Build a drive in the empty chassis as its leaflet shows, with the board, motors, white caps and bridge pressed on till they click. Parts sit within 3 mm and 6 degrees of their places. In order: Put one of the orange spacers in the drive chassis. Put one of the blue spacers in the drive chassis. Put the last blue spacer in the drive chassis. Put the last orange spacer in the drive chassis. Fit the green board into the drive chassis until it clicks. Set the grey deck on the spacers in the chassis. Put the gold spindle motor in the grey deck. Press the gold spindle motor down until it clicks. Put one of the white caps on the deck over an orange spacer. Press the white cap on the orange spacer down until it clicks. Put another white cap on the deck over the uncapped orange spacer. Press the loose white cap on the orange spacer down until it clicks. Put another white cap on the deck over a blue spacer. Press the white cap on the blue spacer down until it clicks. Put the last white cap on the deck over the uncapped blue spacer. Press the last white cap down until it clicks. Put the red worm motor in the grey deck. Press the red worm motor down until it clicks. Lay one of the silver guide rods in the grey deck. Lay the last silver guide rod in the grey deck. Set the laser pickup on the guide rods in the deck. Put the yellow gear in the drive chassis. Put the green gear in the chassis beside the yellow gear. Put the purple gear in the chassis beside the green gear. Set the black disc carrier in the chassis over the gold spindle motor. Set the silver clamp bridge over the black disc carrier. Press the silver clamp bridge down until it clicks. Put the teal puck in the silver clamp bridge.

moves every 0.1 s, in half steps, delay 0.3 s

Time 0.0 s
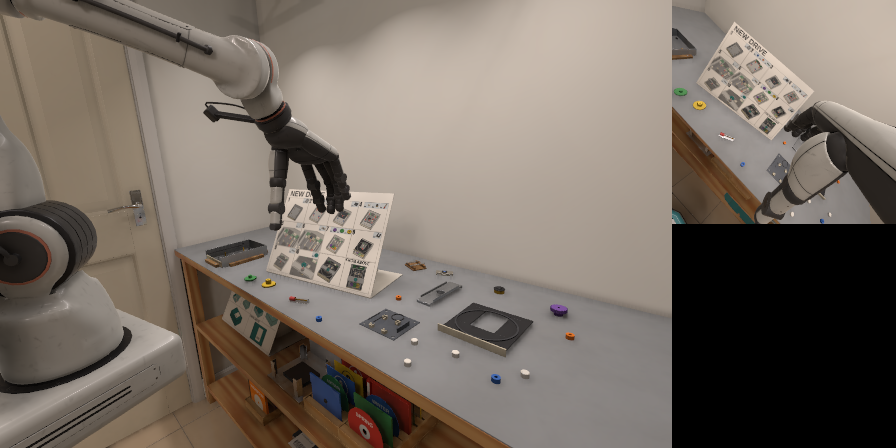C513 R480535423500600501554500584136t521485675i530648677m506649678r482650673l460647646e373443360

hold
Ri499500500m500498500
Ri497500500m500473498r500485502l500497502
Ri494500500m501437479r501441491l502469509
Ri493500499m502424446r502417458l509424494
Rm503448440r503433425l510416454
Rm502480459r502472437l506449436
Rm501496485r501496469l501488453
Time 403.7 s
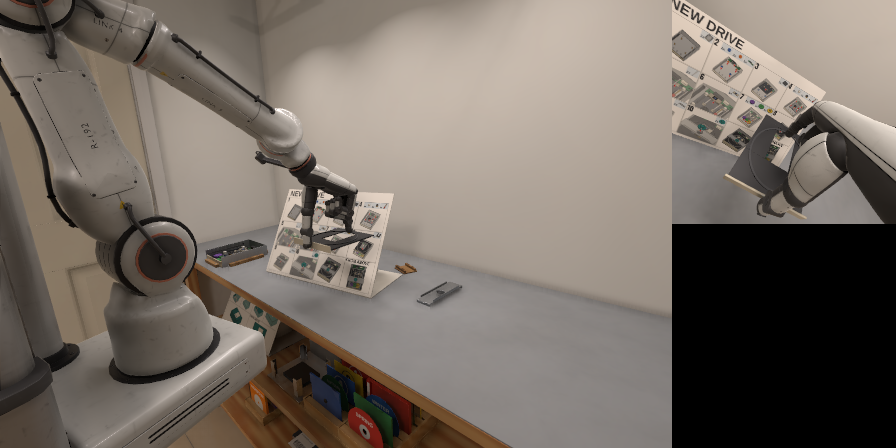C513 R490558463500600506575496567085t522494677i521637678m510564589r486560580l469559572e409452362

R419496565
R414496570
R410498575
R409502579501500502500
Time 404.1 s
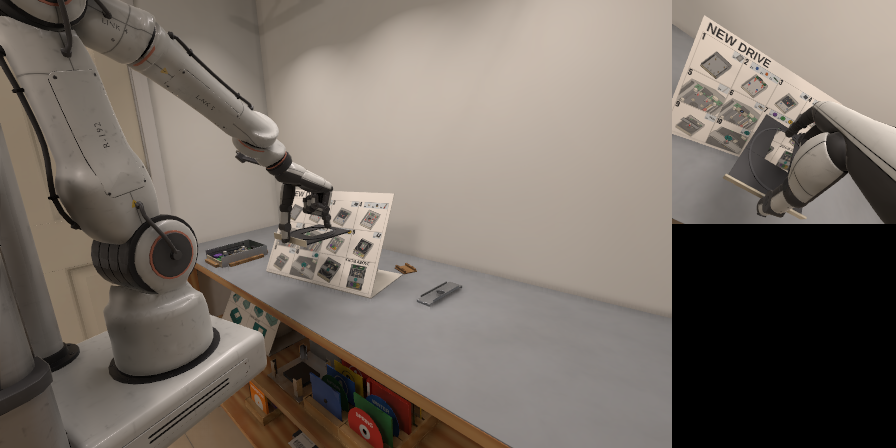C513 R475557474500600506575496566085t522494677i521637678m510564589r486560580l469559572e413452360

R411504580
R411504582
R413506582
R415508583
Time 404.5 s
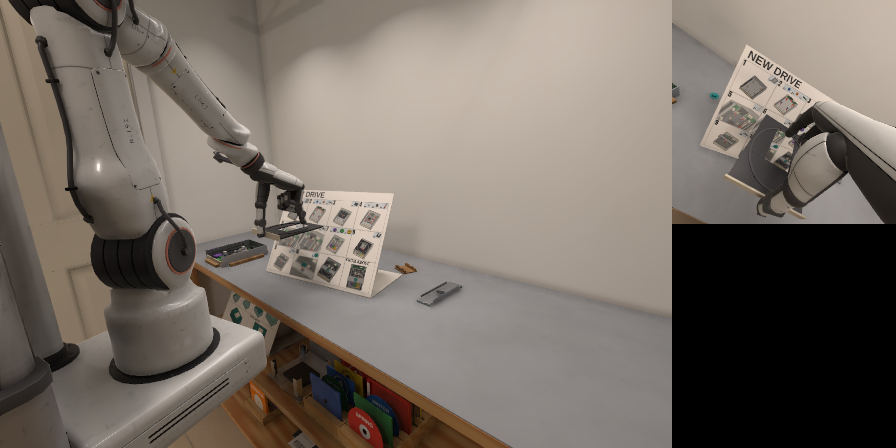C513 R456557491500600506575496566085t522494677i521637678m510564589r486560580l469559572e421450367

R419510584
R418510585
R418514585
R420516586
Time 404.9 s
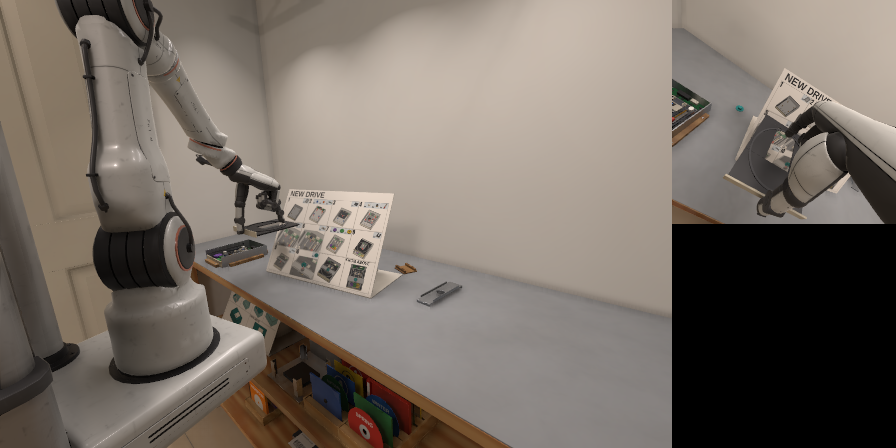C513 R436558509500600506575496566085t522494677i522637678m510564589r486560580l469559572e422449385

R424518587
R426520585
R426526587
R428530588
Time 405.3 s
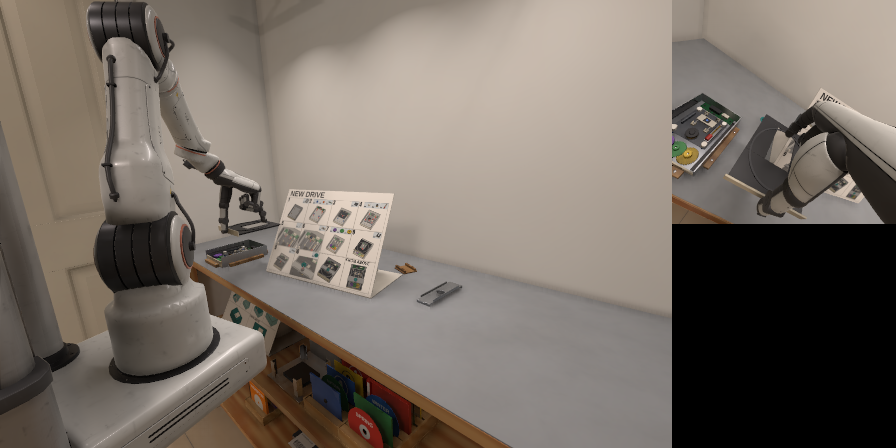C513 R418562528500600505575497566085t522494677i522637678m510564589r486560580l469559572e417453405

R430536586
R433544583
R439560576504500501500
R449570566
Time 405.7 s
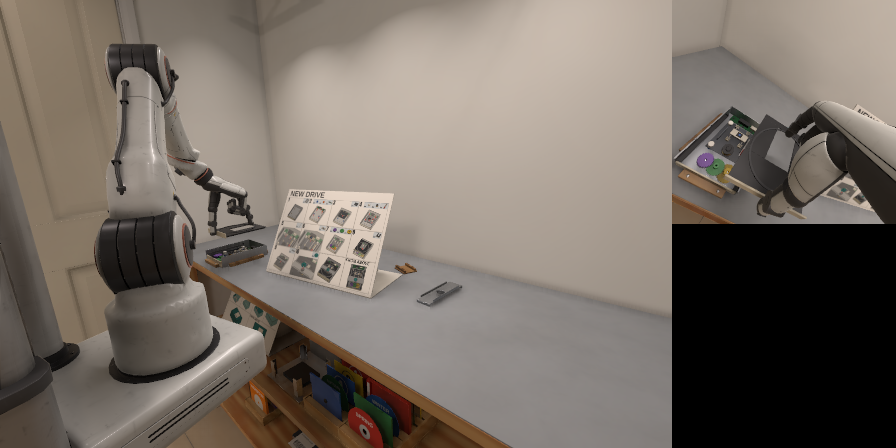C513 R402568547500600505575497566085t522494677i522637678m510564589r486560580l469559572e409463424

R469568542
R487554520
R501530504
R504514499
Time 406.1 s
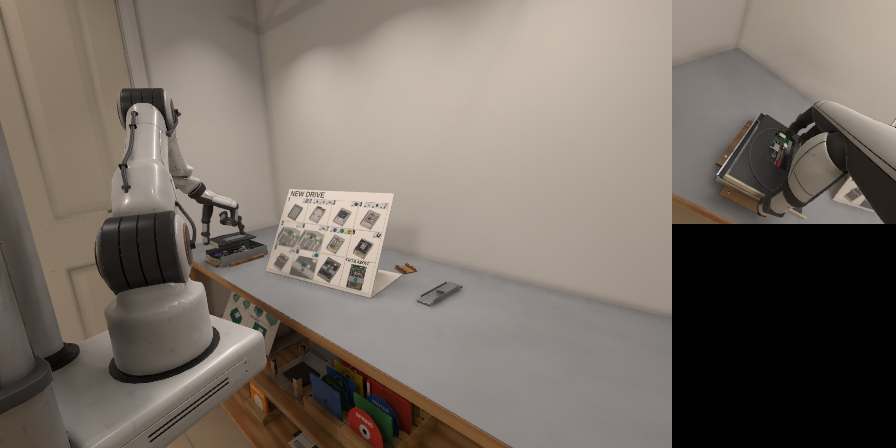C513 R389582562500600505575497566085t522495677i522637678m510564589r486560580l469559572e401479441

hold
hold
hold
R500498498
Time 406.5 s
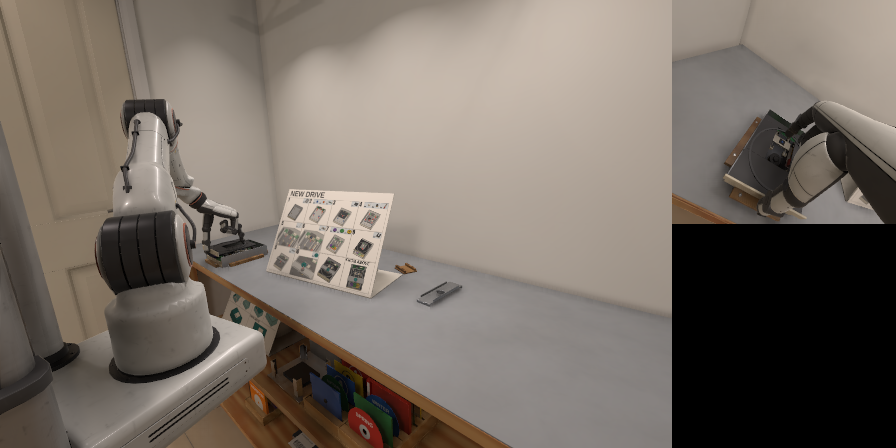C513 R388588564499600506575496566085t522495677i522637678m510564589r486560580l469559572e399484445

hold
hold
R501498496
R503502497498500500500
R502506499
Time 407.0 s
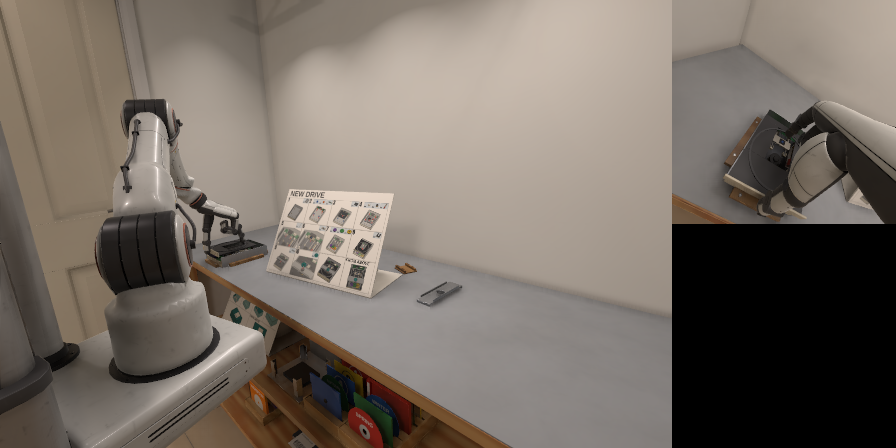C513 R388589564499600506575496566085t522495677i522637678m510564589r486560580l469559572e399484445

R502508499
R502510499
R502508499
R502508499
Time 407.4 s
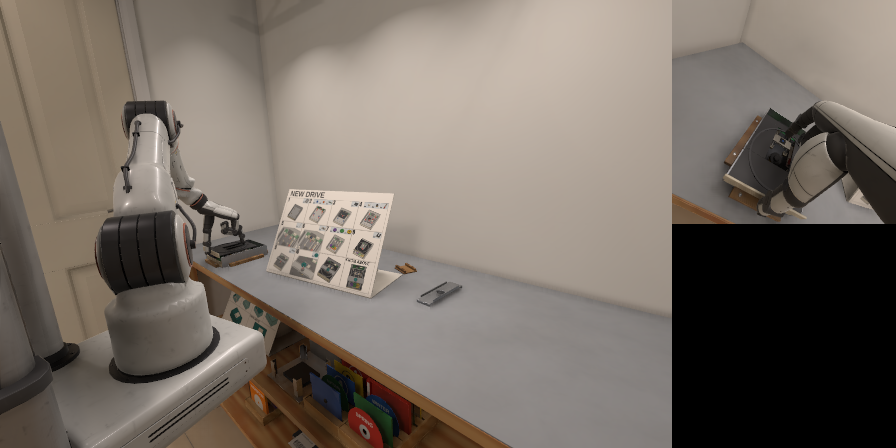C513 R388590564499600505575497566085t522495677i522637678m510564589r486560580l469559572e399485445

R502508499
R500496498
hold
hold
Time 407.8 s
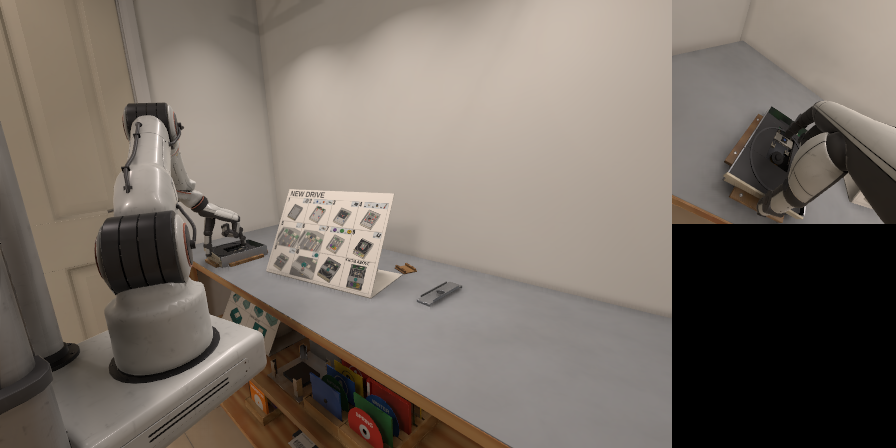C513 R389592564500600506575497566085t522494677i521637678m510564589r486560580l469559572e399486446

R501498496
hold
hold
hold
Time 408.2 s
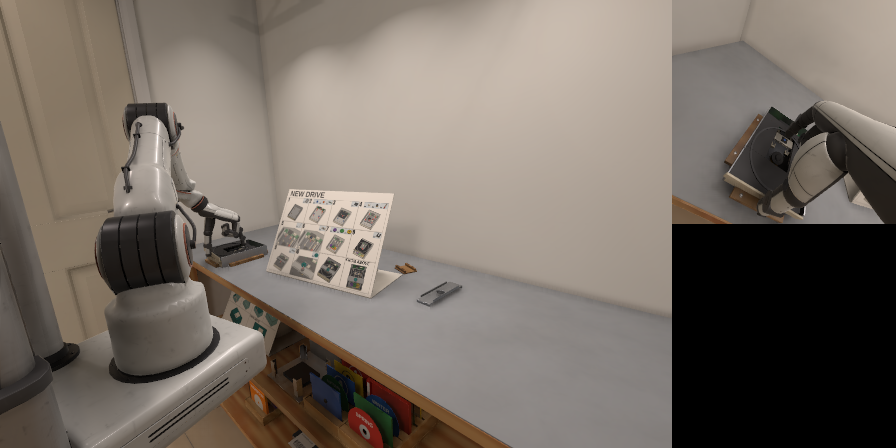C513 R389592564500600505575497566085t522494677i521637678m510564589r486560580l469559572e399486446

hold
R501496494
R501498494
R503502497
R502506499
R502506500
R500504498
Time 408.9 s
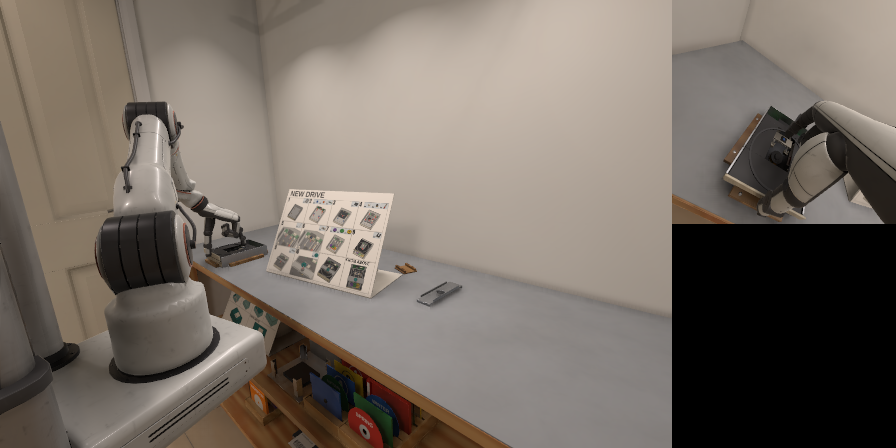C513 R389592564499600505575497566085t522494677i521637678m510564589r486560580l469559572e399486446

R500500498
hold
hold
hold
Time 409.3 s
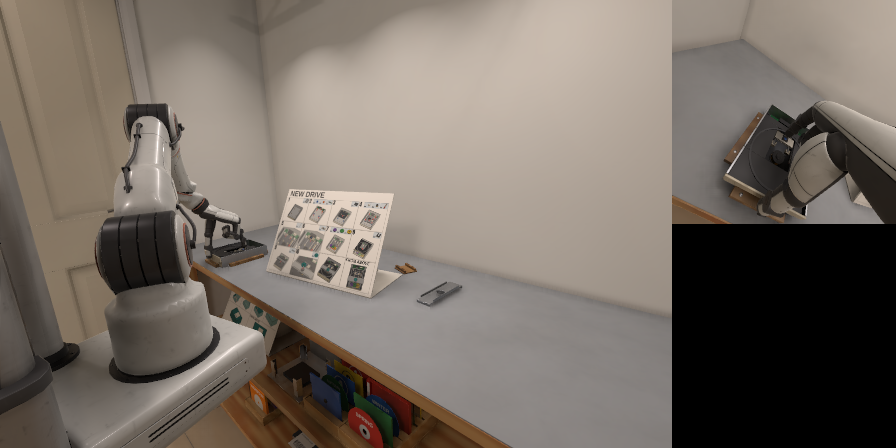C513 R389594564499600505575497566085t522494677i521637678m510564589r486560580l469559572e399487447

hold
hold
R503496495
R504496493
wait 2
R500498498
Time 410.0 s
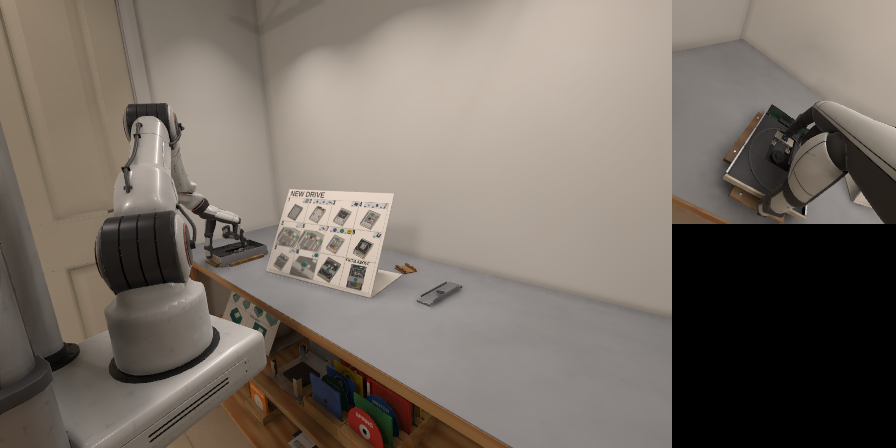C513 R389594564500600506575497566085t522494677i522637678m510564589r486560580l469559572e399486446

Rt499509501i499491501
R500498498t500503501i500497501
Rt500499500i500501500
Rt500499500i500501500
Rt500498500i500502500
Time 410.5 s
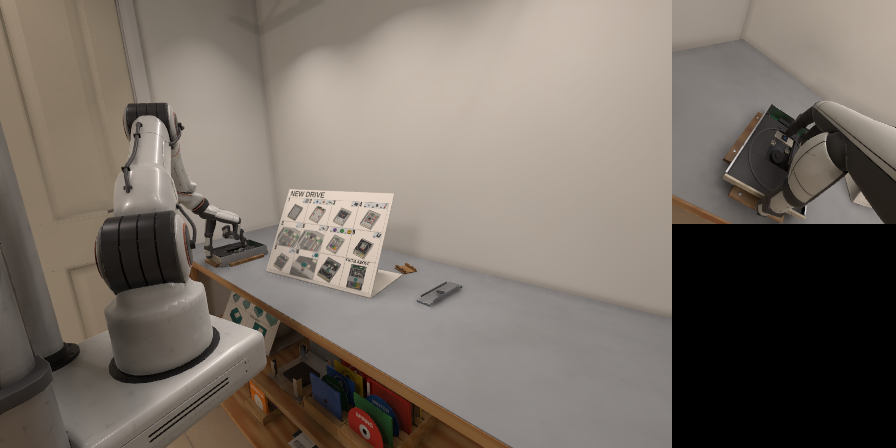C513 R389594564500600505575497566085t522494677i522637678m510564589r486560580l469559572e399486446

Rt500497500i500503500
Rt500498500i500503500
Rt500501500i500503500
hold
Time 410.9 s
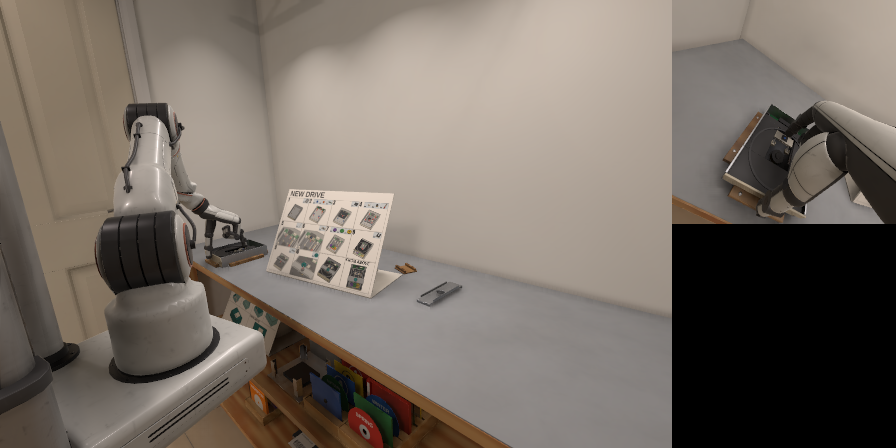C513 R389594564500600505575497566088t522492677i522638678m510564589r486560580l469559572e399486446

hold
R500496498
R500492498i501501499
R500486498
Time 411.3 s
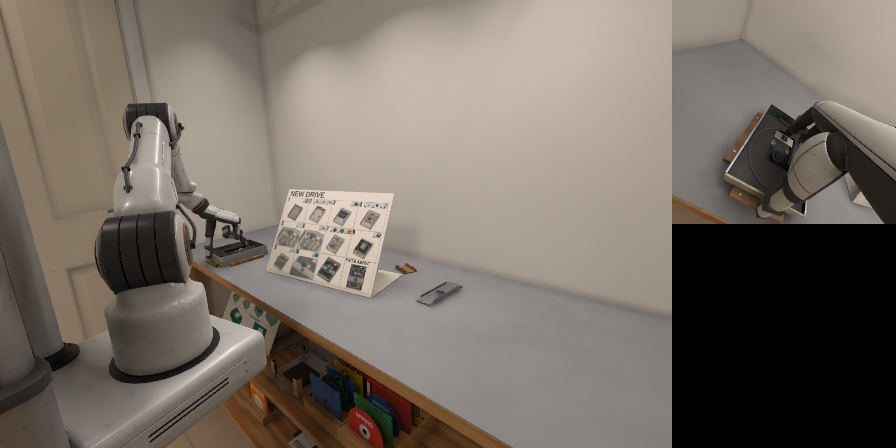C513 R389594564500600506575497566089t522492677i522641678m510564589r486560580l469559572e399486446

R500482498t499501499i499499499m499498516r500497514l501496512
R500474498t499507499i499493500
R503464497t499511499i499487500l500498509
R515438489502496500500t500512500i500487500l500500502
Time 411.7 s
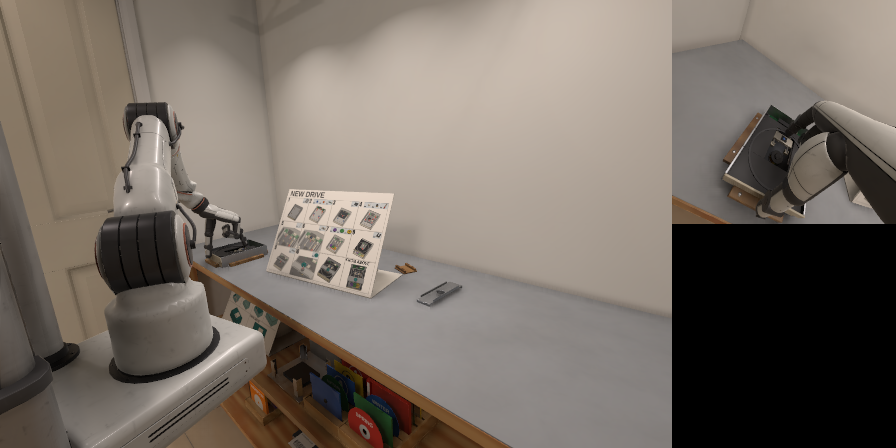C513 R389592564500600505575497566090t522492677i523641678m510564589r486560580l469559572e399486446

R530416478502492500500t500513500i500487500
R545406465500486500500t500513500i500487500
R558410454500484500500t500512500i500487497
R571418445500484502500t500510498i500487490
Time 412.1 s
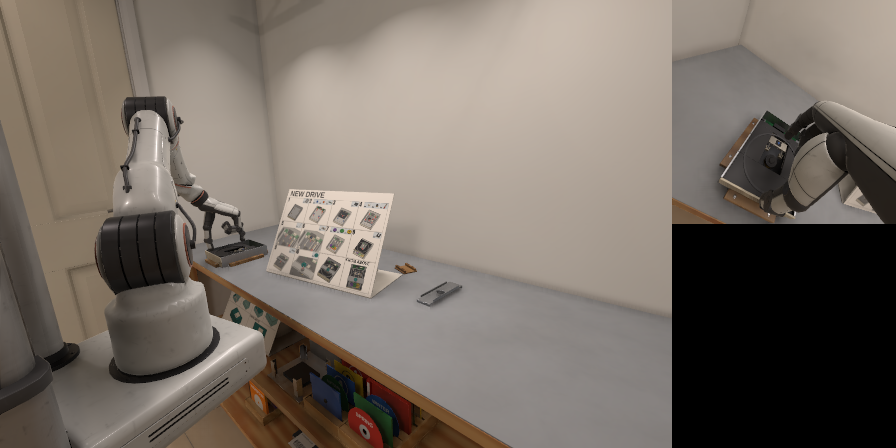C513 R390585563499600506574496567071t521503676i522628678m509562605r486557594l469555584e401482443

R574426439500482502500t500509492i501488482
R577434436500482500500t500510484i501492485
R580436433500482500500t500506487i501497491
R581442429500482502500t501503491i501498496
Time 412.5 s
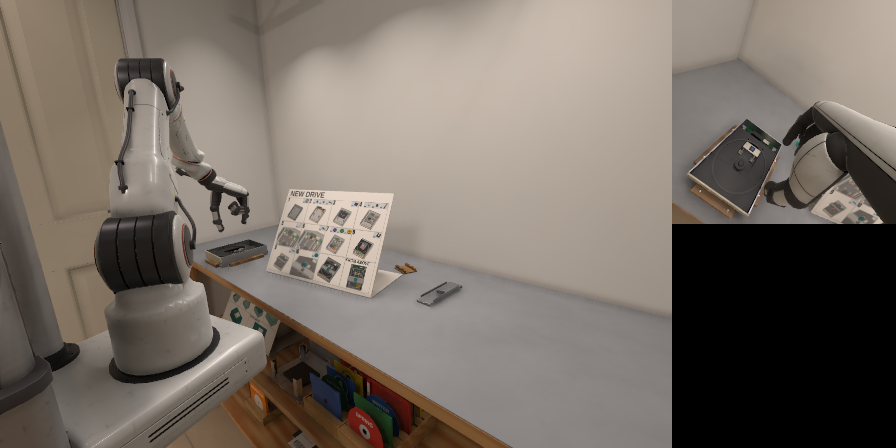C513 R402566555498600507566496575046t522519676i522610673m509562605r486557594l469555584e410466428

R581448429500482502500t502508493i501495498
R583454427498482500500t502503494i500499499
R583460429498482500500t501501497i500501500
R577464434500484500500
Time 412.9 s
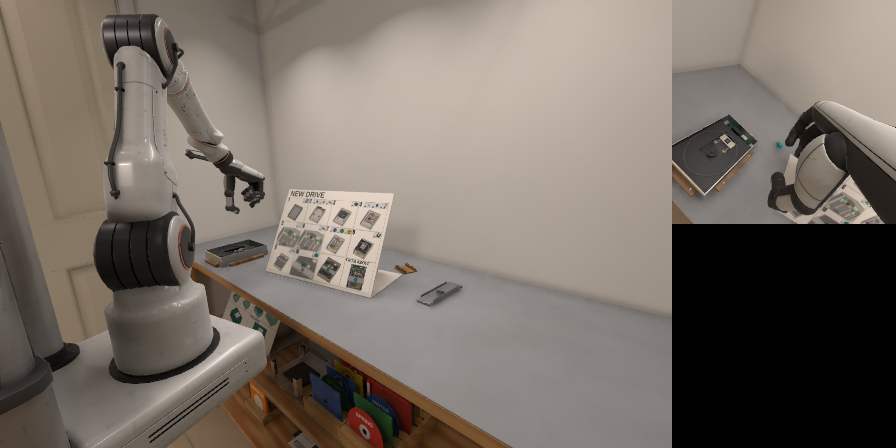C513 R419553541496600508555496583031t522529660i523601657m509562605r486557594l469555584e419455409

R570470438500486500500t499499500
R563476443498486500500
R560480446498488501500
R557482450498488501500
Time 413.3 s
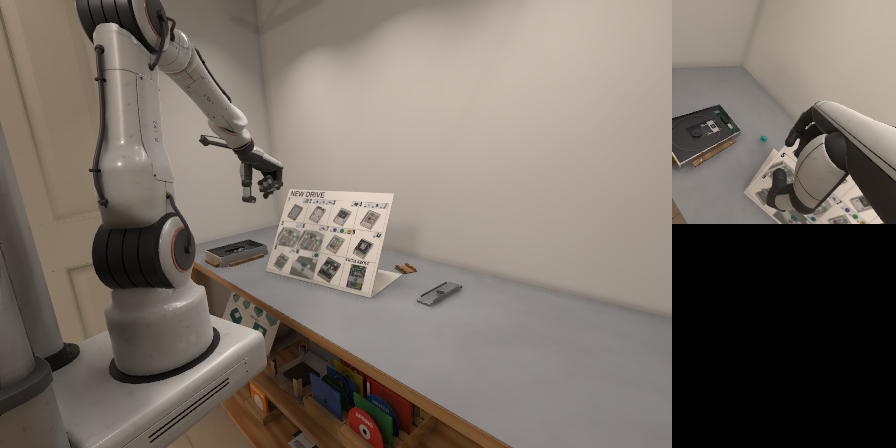C513 R436544526495600508543495590028t524532655i524600656m509562605r486557594l469555584e424450391

R557482452500488500500
R556486454500488500500
R557488452498488500500
R559488450498486500500
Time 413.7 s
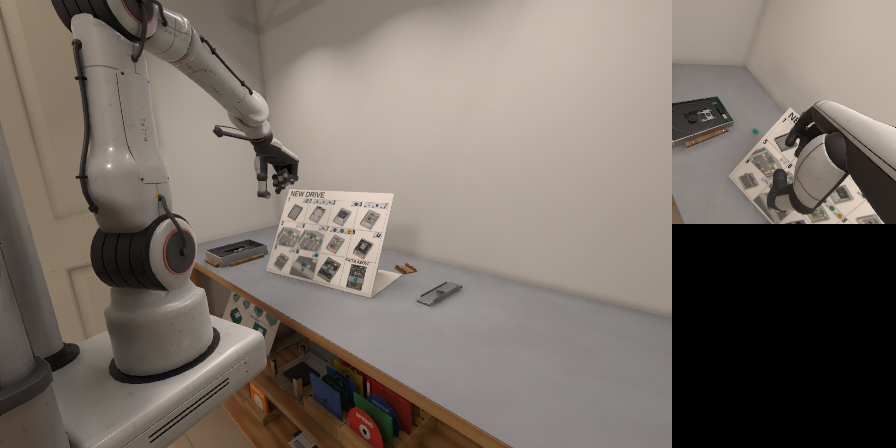C513 R449539515493599507534496594028t523532655i524600656m509562605r486557594l469555584e424449381

R559488448498486500500
R564490447500486500500
R567494444500486502500
R572496441498484501500
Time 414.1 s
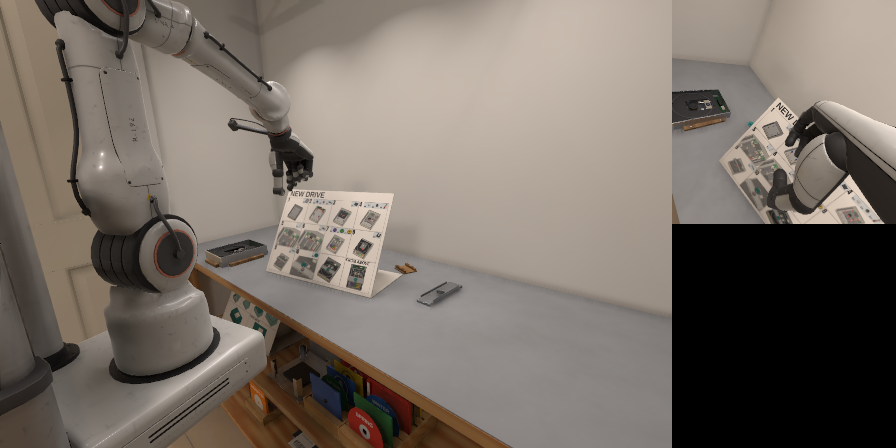C513 R461536505492599507525495597028t523532655i524601656m509562605r486557594l469555584e422449376

R578498438498482500500
R585502436498482500500
R590504431498480501500
R593508429498478501500
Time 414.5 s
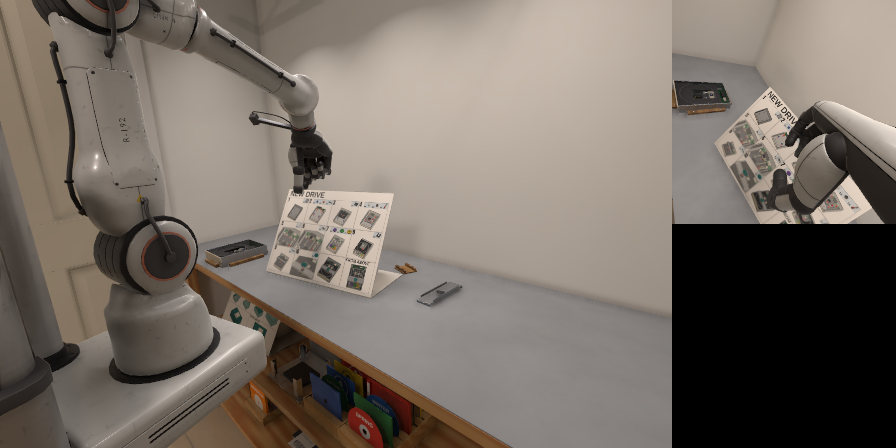C513 R476535494491599507514494599028t523532655i524601656m509562605r486557594l469555584e421449376

R597514430498478501500
R599522431496478501500
R598526435496478501500
R597532437496476501500
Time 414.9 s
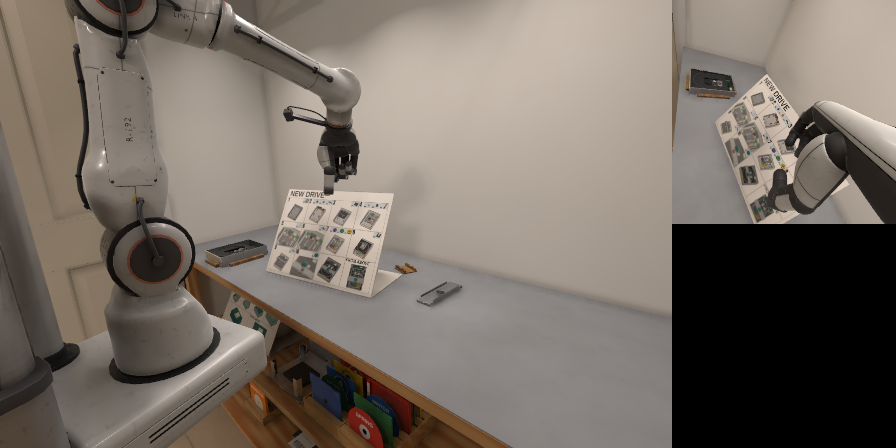C513 R495535480489599507499493600028t523532655i524601656m509562605r486557594l469555584e428449382

R596540441498476501500
R597550447498476501500
R593556452496474501500
R592564460496474501500
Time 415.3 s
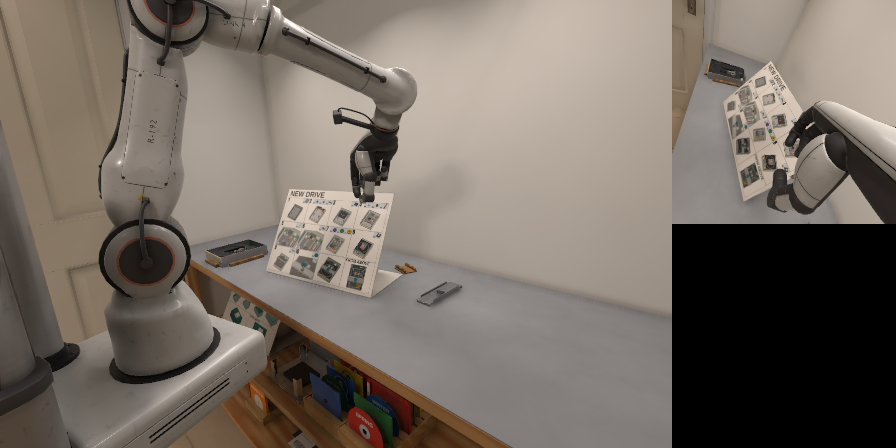C513 R516540466488599505483493598028t523532655i524601656m509562605r486557594l469555584e445452388

R590574468496474501500
R583582479498476500500
R577588489498478500500
R566594501498478500500
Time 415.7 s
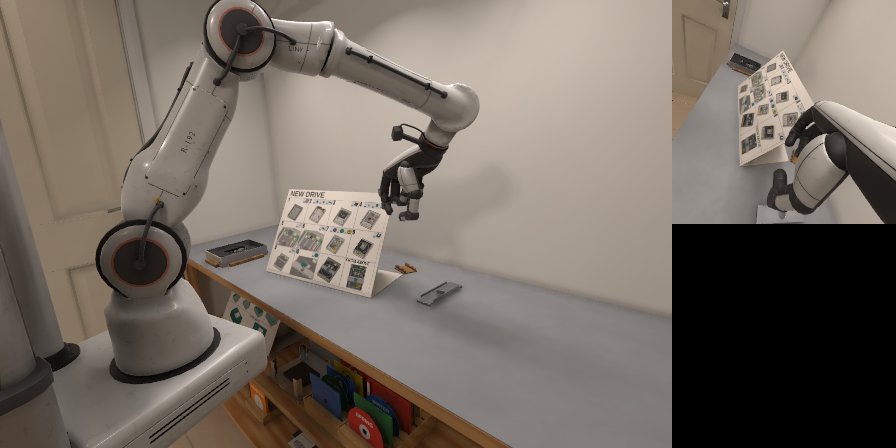C513 R537551456486599503465493593028t523532655i524601656m509562605r486557594l469555584e468463393

R557596511498478500500
R546600521498480500500
R538600530499484498500
R525594533499488498500
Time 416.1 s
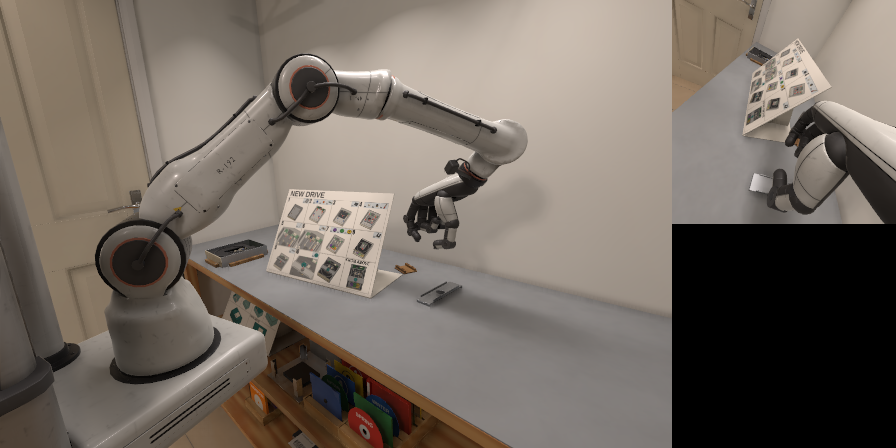C513 R554569453484599500449492586028t523532655i524601656m509562605r486557594l469555584e490483398

R515578530499490498500
R507556522499494496500
R501536515
R499516506
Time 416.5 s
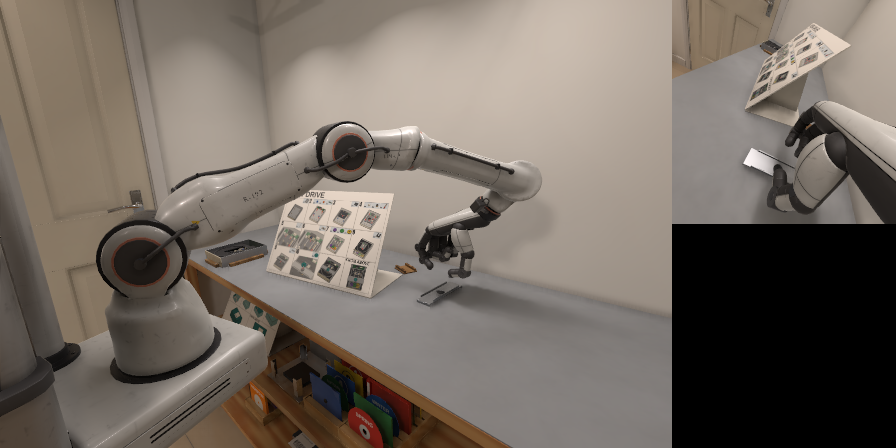C513 R562588458484599497440492579028t523532655i524601656m509562605r486557594l469555584e502508405

hold
hold
R498498500
hold
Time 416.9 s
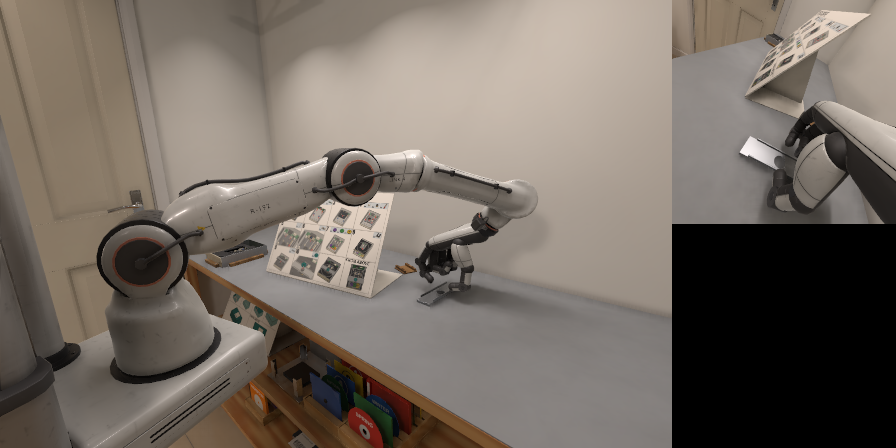C513 R564600462485599496437493577028t523532655i524601656m509562605r486557594l469555584e504517407

R498500500500498500500
R496500501
hold
hold
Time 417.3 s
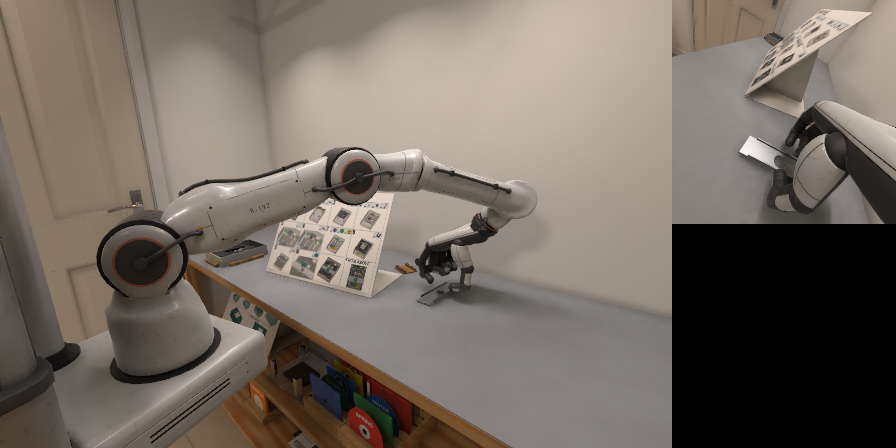C513 R564600462485599496437493577028t523532655i524601656m509562605r486557594l469555584e504516407

R498496500
hold
R498500500
R494508499500502498500
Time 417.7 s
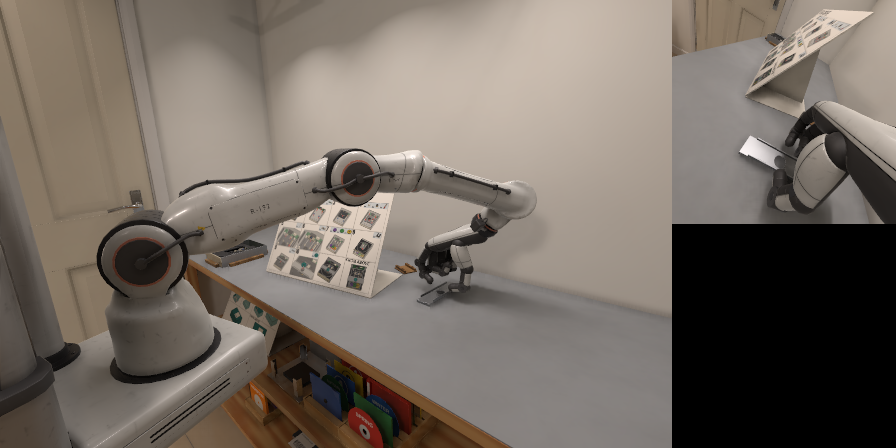C513 R564600462485599496436493577028t523532655i524601656m509562605r486557594l469555584e504517408

R494514501
R496510499
R498506500
R498502500
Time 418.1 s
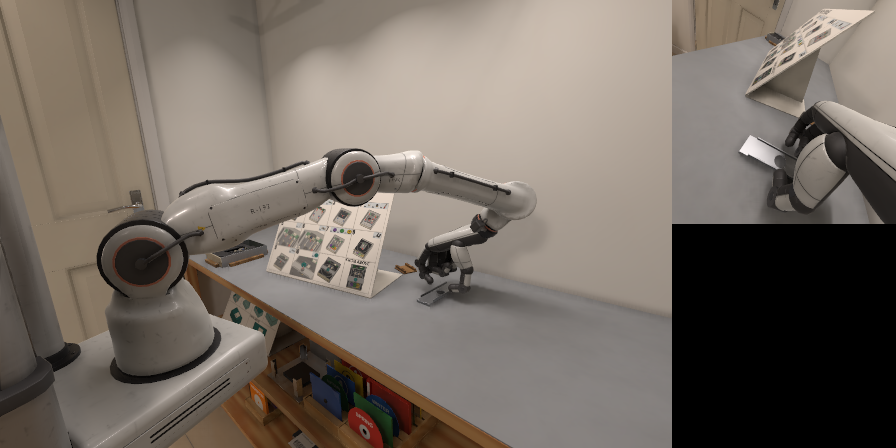C513 R563601462485599496437493577028t523532655i524601656m509562605r486557594l469555584e504516407

hold
hold
Rt501507500i500496500
Rt501508500i500495500
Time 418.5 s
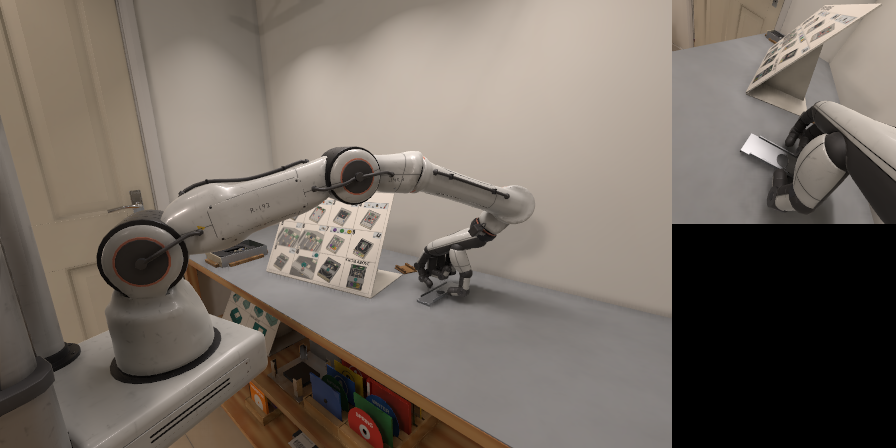C513 R563603462486599496437494577028t523532655i524601656m509562605r486557594l469555584e504516408

Ri501495500
Ri501495500
Rt500496500i501495500
Rt500497500i499500500
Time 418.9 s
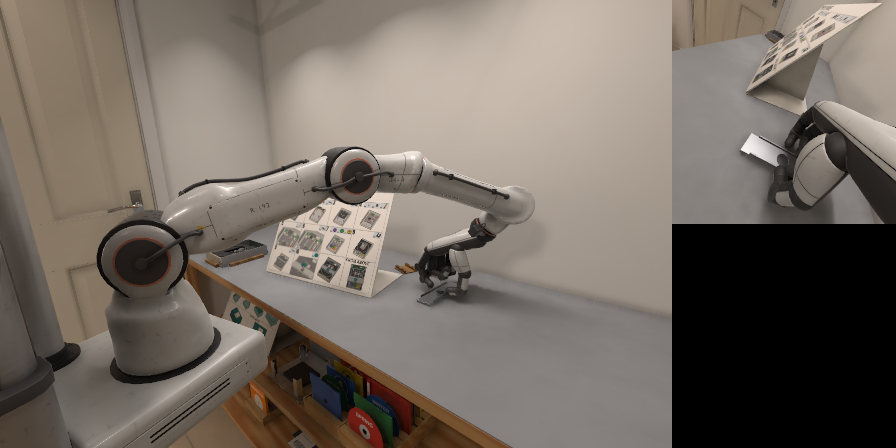C513 R563603462486599497437494577020t524538655i524597656m509562605r486557594l469555584e504516408

Rt500501499i500498499m500500499r500500499
Rt501507498i501494498m500500496r500500496l501501497
Rt500502500i500499500m500500501r500500501l501500500
Rt500503500i500499500m500500502r500500501
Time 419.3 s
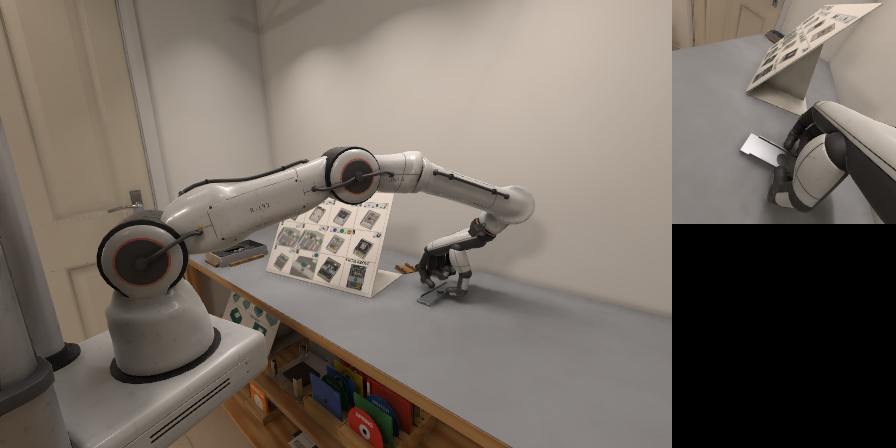C513 R563603462486599497437494577020t524537655i524593657m509562605r486557594l469555584e504516408

Rt500506498i500496498m500500499r500501499l500500499
Rt500508497i501493497m500500495r500500496l501500496
Ri501492497r500500496l501501496
Rm500500495r500500496l501501496
Rm500500496r500500496l501501497
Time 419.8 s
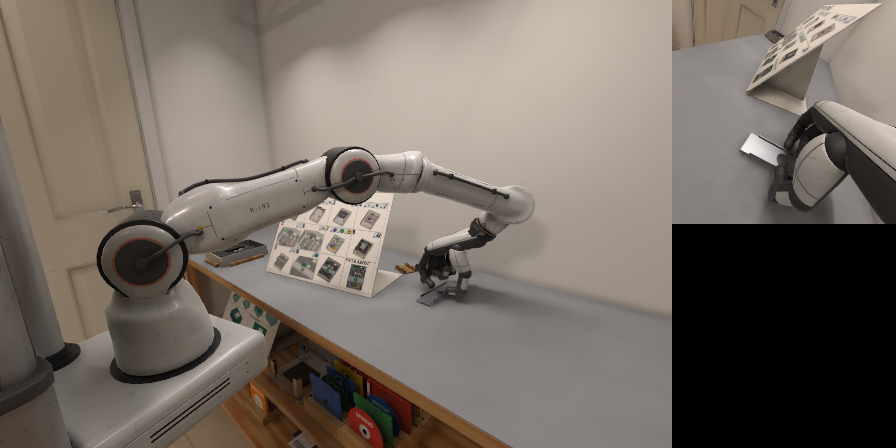C513 R563603462486599497437494577018t524539655i524593657m509562604r486557593l470555583e504516408

Rt501508497m500500496r500501496l500501497
Rm500500496r499501496l500501497
R496492499m500500496r499501496l500501497
R496478499m500500496r499501496l500501497
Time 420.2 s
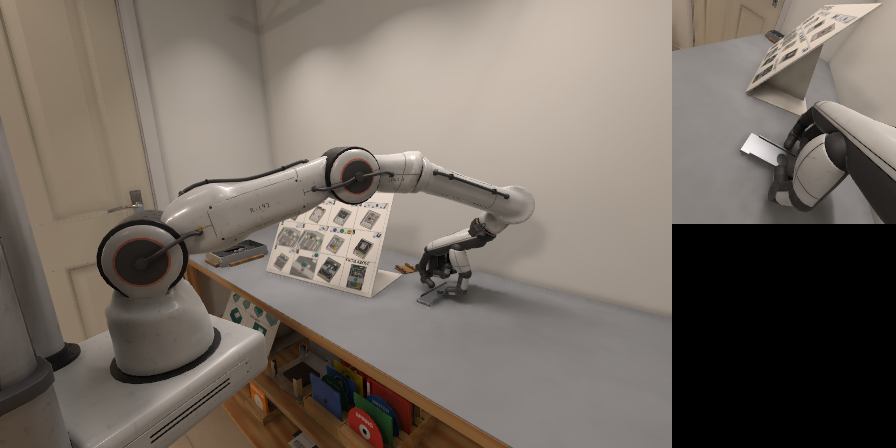C513 R563603462486599497437494577018t524539655i524593657m509562597r486557587l471557578e504516408

R495458495500502500500m500501496
R487440487498504500500r500502498l500501498
R474428479500508500500
R458422476500512500500
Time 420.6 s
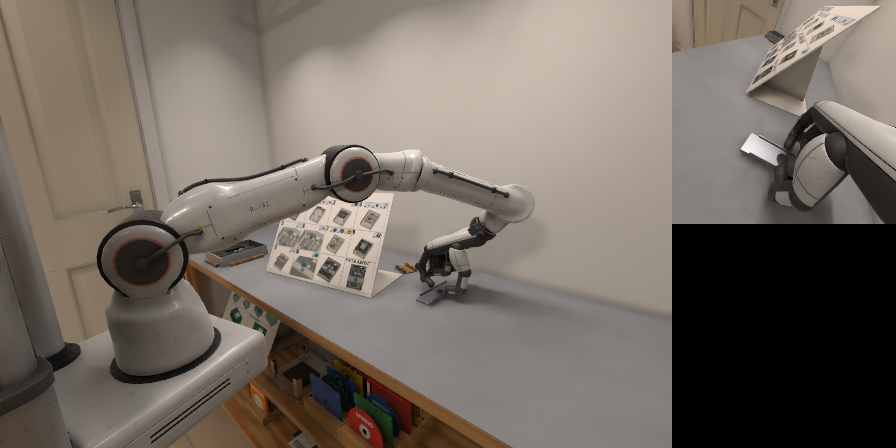C513 R563601462486599497437494577018t524539655i524593657m509562592r486558582l470558574e503515407

R449420473500516500500m500501499r499502499
R436416483500518502500
R428414491500520502500
R421414504500522502500
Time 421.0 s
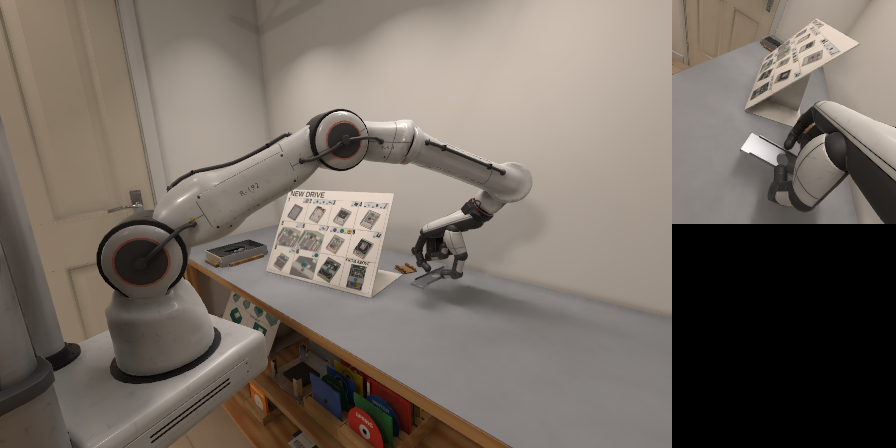C513 R558588458486599497441494581018t524539655i524593657m509563590r486560580l469559572e497497404

R414414515500526502500
R409418528500526502500
R409422538500526502500
R409428546500526502500
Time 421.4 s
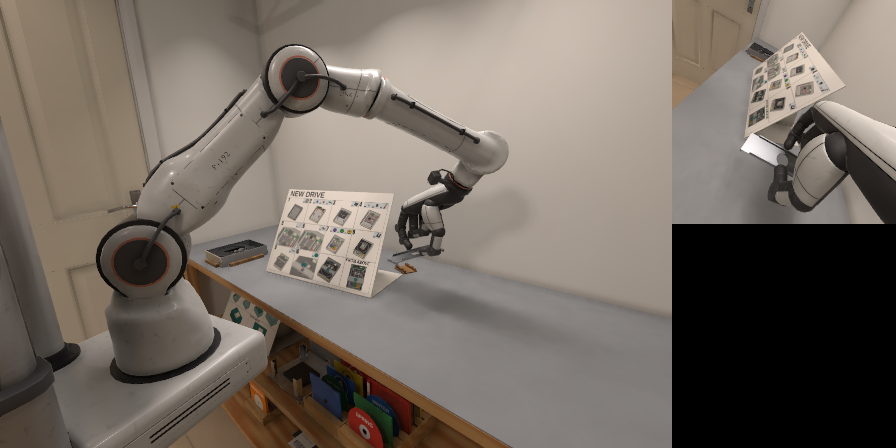C513 R544570456486599500455494589019t524539655i524593657m509564589r485561580l469559572e481474398

R409432553500526500500
R410440559502524500500
R411446565502524500500
R410452569502524500500
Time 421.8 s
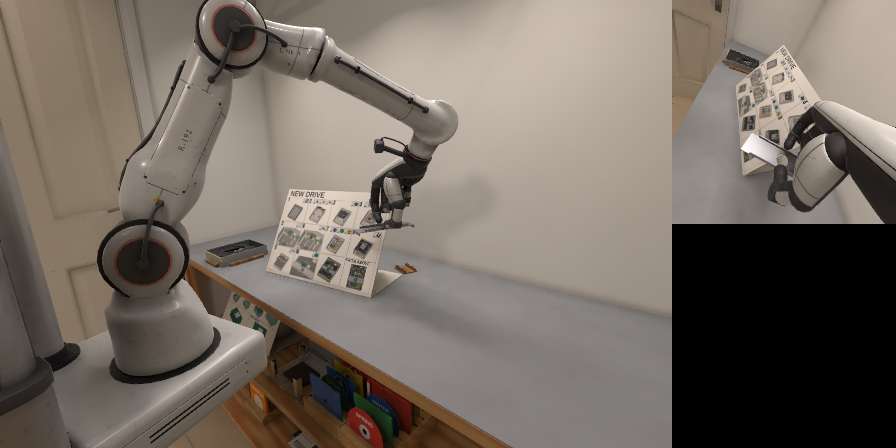C513 R524554464485599502473494596019t524539655i524593657m509564589r485561580l469559572e459458394

R411456571502524500500
R411462573502524500500
R412470576502524500500
R414476576502522500500
